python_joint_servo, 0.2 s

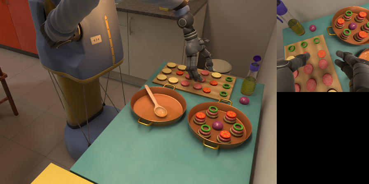R joints 128 12 -113 112 -67 0 -71, 756 84 118, 49 2 -87, -15 -98 -10, 80, tips 0 -52 177, 15 50 178, -15 50 178. Torso joints 446. Base. Camera 1136 -894 729, -51 63 -59, 78 62 0
arm.servo_j([2.236, 0.205, -1.964, 1.958, -1.163, 0.005, -1.239])
arm.gripper.move(0.080)
arm.move_thumb(0.000, -0.052, 0.177)
arm.move_index(0.015, 0.050, 0.178)
arm.move_middle(-0.015, 0.050, 0.178)
torso.move(0.446)
base.move(0.000, 0.000, 0.000)

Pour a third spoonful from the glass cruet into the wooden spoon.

arm.servo_j([2.228, 0.121, -1.989, 1.914, -1.134, -0.137, -1.273])
arm.move_index(0.015, 0.051, 0.178)
arm.move_middle(-0.015, 0.051, 0.178)
